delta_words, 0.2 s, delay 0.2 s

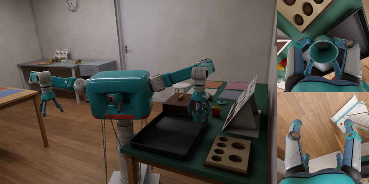R -579 454 1218, 0 100 0, 98 0 -19, 126, tips 0 -73 123, 72 0 123, 0 72 123, -72 0 123. L 284 457 1023, -1 100 0, -42 -1 -91, 66, tips 0 42 123, 40 0 123, 0 -37 123, -38 0 123. Base. Camera 635, -2 29 96, 100 8 0

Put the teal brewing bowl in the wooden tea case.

R right 1 down 1 near 1 tipaway 0t500500500i500500500r500500500 L near 1 tipaway 0 close 15t500478494i468502489m504529490r529502490 B500495580
